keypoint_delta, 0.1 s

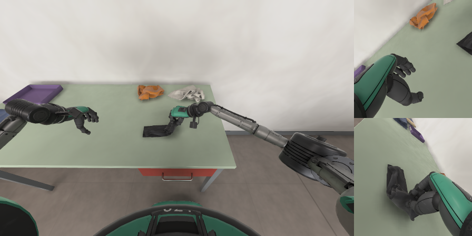R -17 513 416, -23 97 9, -90 -24 37, 3, tips 16 35 125, 22 53 126, 3 52 127, -13 48 122, -28 49 109. L -385 421 328, 0 100 -1, 0 -1 -100, 52, tips 15 -13 124, 21 -80 125, 4 -81 125, -13 -81 121, -28 -83 110. Base. Head 0 46. Camera 1390, 0 75 67, 100 0 0

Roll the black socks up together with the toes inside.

R485489502507502497514506492t506549472i497472485m502484491r500499499l500500500 L500500500500500504500500495t500501500i500500500m500500500r499500500l500500500 B500500500 E500500
